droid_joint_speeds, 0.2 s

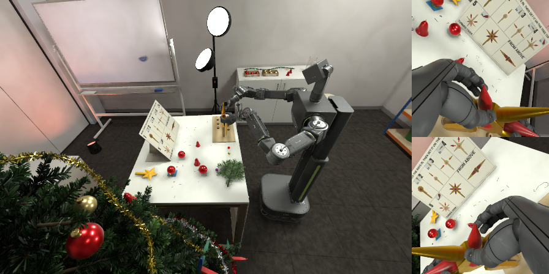R joints 73 29 -54 97 54 -62 128, 631 3 1232, 27 93 -25, 80 -36 -49, 31, tips 12 17 104, 20 60 105, 6 61 105, -8 35 50, -18 34 45. L joints 83 45 -68 110 50 -63 151, 619 83 1233, 50 -82 -26, -67 -56 48, 30, tips 13 -18 105, 20 -60 105, 5 -62 105, -8 -34 50, -18 -34 45. Torso joints 787. Base. Camera 533 1069 1916, 17 -73 -66, -98 -17 -7

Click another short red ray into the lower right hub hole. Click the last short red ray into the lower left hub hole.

[0.00, 0.00, 0.00, 0.00, 0.00, 0.00, 0.00, 0.60, 0.000, 0.000, 0.000, 0.000, 0.000, 0.000, 0.000, 0.000, 0.000, 0.000, 0.000, 0.000, 0.000, 0.000, 0.000, 0.00, 0.00, 0.00, 0.00, 0.00, 0.00, 0.00, 0.61, 0.000, 0.000, 0.000, 0.000, 0.000, 0.000, 0.000, 0.007, 0.000, 0.000, -0.003, 0.006, 0.000, 0.001, 0.007, 0.000, 0.000, 0.000, 0.00]
